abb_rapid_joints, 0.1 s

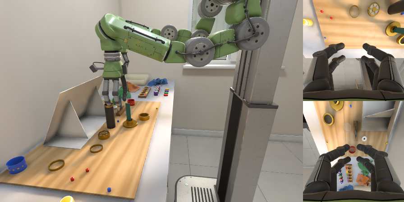R joints -3 15 73 19 52 -137 55, 596 -171 1104, 0 0 -100, 100 0 0, 16, tips 18 -16 146, 18 16 146, -18 15 146, -18 -15 146. L joints 10 -24 85 51 122 145 -159, 468 265 1050, 0 0 -100, -2 -100 0, 43, tips 19 30 146, 18 -30 147, -18 -30 147, -18 30 146. Torso joints 843. Base. Camera 241 830 1260, 15 -93 -34, -99 -15 -2
T_ROB_R: MoveAbsJ [-2.8,15.0,73.4,19.2,52.2,-137.5,54.9], vmax, fine, tool0;
T_ROB_R: g_MoveTo 16.1;
T_ROB_R: Set_thumb [18.4,-16.0,146.4];
T_ROB_R: Set_index [18.4,16.1,146.2];
T_ROB_R: Set_middle [-18.4,15.3,146.1];
T_ROB_R: Set_ring [-18.4,-15.3,146.1];
T_ROB_L: MoveAbsJ [9.9,-24.4,84.6,51.3,121.9,145.5,-159.1], vmax, fine, tool0;
T_ROB_L: g_MoveTo 43.5;
T_ROB_L: Set_thumb [18.7,29.7,146.5];
T_ROB_L: Set_index [18.4,-29.8,146.5];
T_ROB_L: Set_middle [-18.4,-29.7,146.5];
T_ROB_L: Set_ring [-18.4,29.8,146.4];
Set_torso [843.4];
Set_base [0.0,0.0,0.0];

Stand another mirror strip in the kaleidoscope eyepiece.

T_ROB_R: MoveAbsJ [-2.9,15.3,73.0,20.0,53.0,-138.5,55.7], vmax, fine, tool0;
T_ROB_R: g_MoveTo 16.4;
T_ROB_R: Set_thumb [18.4,-15.7,146.4];
T_ROB_R: Set_index [18.4,16.0,146.3];
T_ROB_R: Set_middle [-18.4,15.0,146.1];
T_ROB_R: Set_ring [-18.4,-15.0,146.1];
T_ROB_L: MoveAbsJ [9.9,-24.7,85.6,50.6,121.8,145.5,-159.2], vmax, fine, tool0;
T_ROB_L: Set_thumb [18.8,29.5,146.4];
T_ROB_L: Set_ring [-18.4,30.4,146.3];
Set_torso [837.0];
Set_base [-0.1,0.1,0.0];
